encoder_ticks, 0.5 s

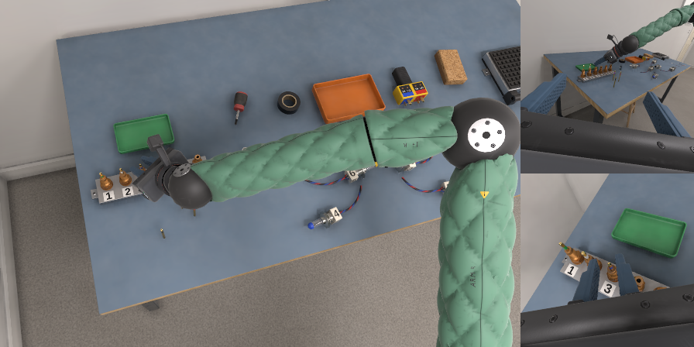R joints -46 135 35 110 -124 39 84, 889 -318 93, 75 -1 -66, -1 -100 0, 24. L joints 49 46 -25 110 119 -54 140, 755 178 244, 19 -98 -7, -98 -18 -5, 110. Torso joints 448. Camera 524 -105 998, 15 -38 -91, -79 -60 12
1524,3585,2448,3300,636,2496,3004,24,2604,2573,1766,3305,3407,1429,3641,110,448

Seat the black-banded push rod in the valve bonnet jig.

1613,3525,2412,3405,684,2395,2832,24,2604,2573,1766,3304,3407,1428,3641,110,448
